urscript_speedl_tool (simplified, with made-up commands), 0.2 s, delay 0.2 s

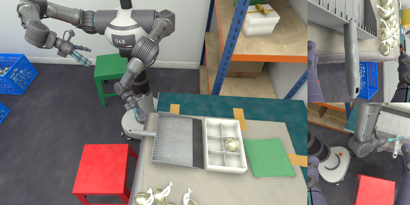R -280 420 557, 73 67 11, 23 -10 -97, 83, tips 0 -50 96, 8 49 97, -8 49 97. L -101 684 434, 50 44 -74, -14 -81 -57, 83, tips 0 50 96, 8 -50 97, -8 -50 97. Camera 776, -6 79 61, 100 7 0

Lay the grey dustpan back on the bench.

right: speedl(in_tool([0.000, 0.000, 0.000, 0.00, 0.00, 0.00]), a=5)
right: rq_move(0)
right: set_thumb([0.000, 0.000, 0.000])
right: set_index([0.000, 0.000, 0.000])
right: set_middle([0.000, 0.000, 0.000])
left: speedl(in_tool([0.016, 0.012, -0.033, 0.00, 0.00, 0.00]), a=5)
left: rq_move(0)
left: set_thumb([0.000, 0.000, 0.000])
left: set_index([0.000, 0.000, 0.000])
left: set_middle([0.000, 0.000, 0.000])
